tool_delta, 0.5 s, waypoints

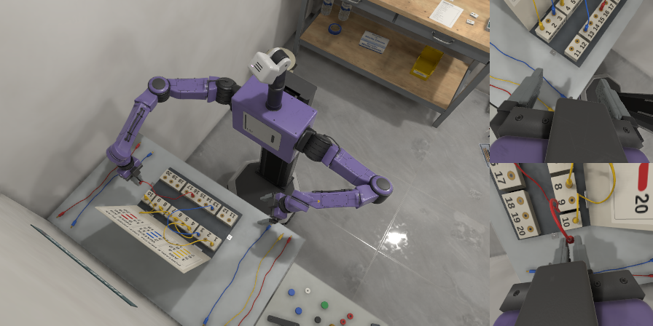R -461 1450 619, 14 97 -19, -57 -7 -82, 12. L 92 1395 464, -62 78 7, 13 1 99, 94. Base. Camera 2477, 1 90 44, 100 -1 0

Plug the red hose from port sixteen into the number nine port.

R548513596505539510488 L500500500 B500500500
